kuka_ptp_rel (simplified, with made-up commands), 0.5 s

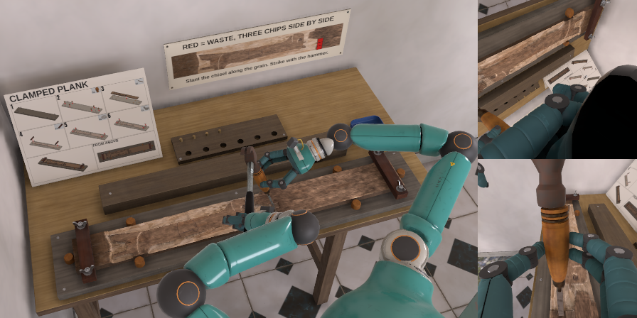R joints 120 116 -88 123 156 -29 32, 511 -233 199, 51 77 -38, 83 -55 -1, 24, tips 0 -22 144, 12 20 146, -12 20 146. L joints 151 36 -78 117 -107 104 149, 470 -50 238, 80 5 -60, 45 62 65, 0, tips 0 3 139, 12 33 61, -12 32 59. Torso joints 335. Base. Camera -7 528 1376, 40 -50 -77, -78 -62 0

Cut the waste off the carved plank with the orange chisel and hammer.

R: PTP_REL {A1 -0.04, A2 -0.07, A3 -0.17, A4 -0.10, A5 0.19, A6 0.02, A7 -0.29}
R: GRIP(9.3)
L: PTP_REL {A1 4.86, A2 9.94, A3 5.74, A4 -0.38, A5 -4.89, A6 -0.04, A7 4.53}
L: SET_middle({middle_x 0.0, middle_y 1.9, middle_z -0.2})
SET_base({forward -0.2, left 0.3, turn_left 0.01})
